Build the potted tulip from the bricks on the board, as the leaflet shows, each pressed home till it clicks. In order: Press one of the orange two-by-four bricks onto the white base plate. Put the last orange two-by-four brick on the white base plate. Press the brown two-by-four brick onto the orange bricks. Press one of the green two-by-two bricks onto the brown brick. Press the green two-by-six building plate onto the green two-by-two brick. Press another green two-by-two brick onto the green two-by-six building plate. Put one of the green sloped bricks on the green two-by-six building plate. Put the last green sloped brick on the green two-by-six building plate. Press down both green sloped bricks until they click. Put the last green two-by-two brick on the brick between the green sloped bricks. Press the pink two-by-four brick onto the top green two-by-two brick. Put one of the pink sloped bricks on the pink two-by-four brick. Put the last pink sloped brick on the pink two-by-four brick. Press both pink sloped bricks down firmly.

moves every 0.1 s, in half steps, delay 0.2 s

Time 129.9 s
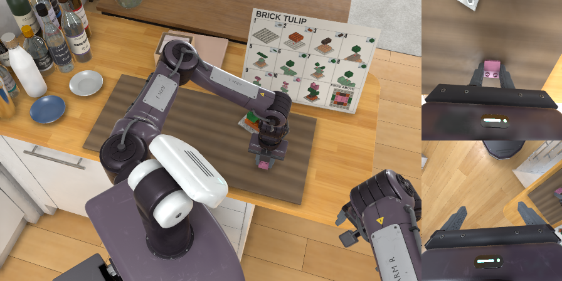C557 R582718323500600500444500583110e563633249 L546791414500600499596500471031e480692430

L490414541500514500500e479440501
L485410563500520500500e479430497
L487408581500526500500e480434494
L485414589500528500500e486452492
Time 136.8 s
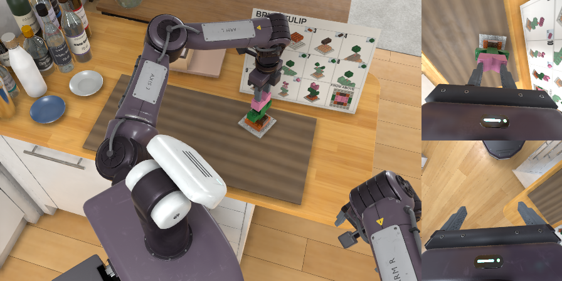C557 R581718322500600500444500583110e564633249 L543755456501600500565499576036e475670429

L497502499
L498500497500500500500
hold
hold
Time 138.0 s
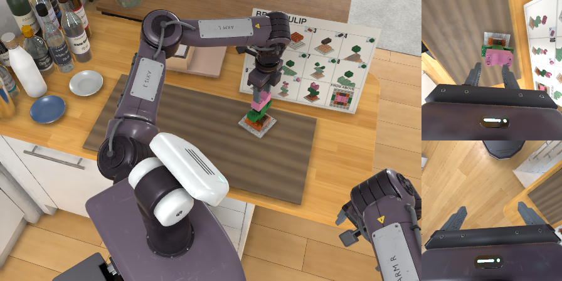C557 R582718323500600500444500583110e564633249 L541750450500600500564500576051e471667429

L470482389498500501507e480476491
L478484412e487484494
L484488437
L490494466
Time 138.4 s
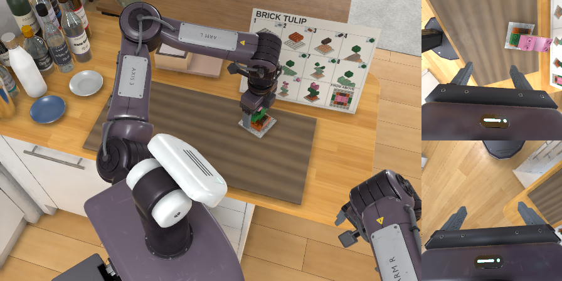C557 R582718323500600500444500583110e564633249 L534745426501600500564499576080e461661428

hold
hold
hold
hold
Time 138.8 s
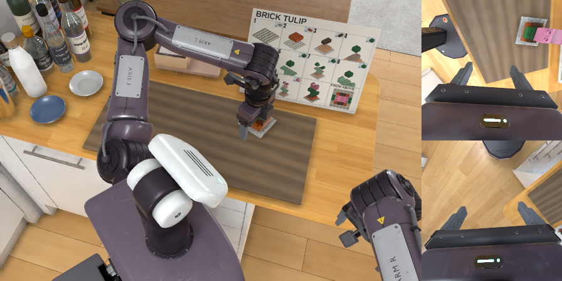C557 R582718323500600500444500583110e564633249 L532744417500600500564500576080e460660427

hold
hold
L499498498
hold
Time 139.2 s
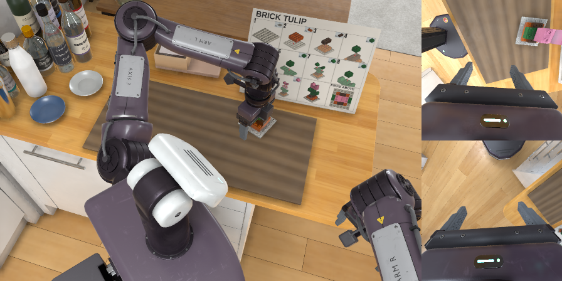C557 R582718323500600500444500583110e564633249 L532744417500600499564500576080e460660427

hold
hold
hold
hold
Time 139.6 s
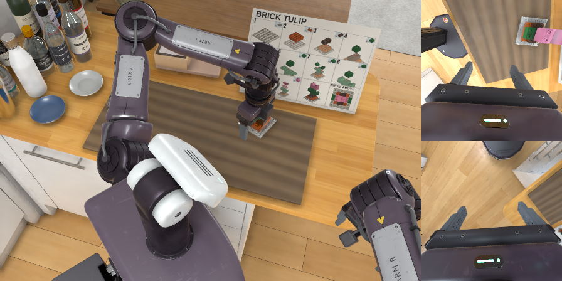C557 R582718323500600500444500583110e564633249 L532744417500600499564500576080e460660427

done
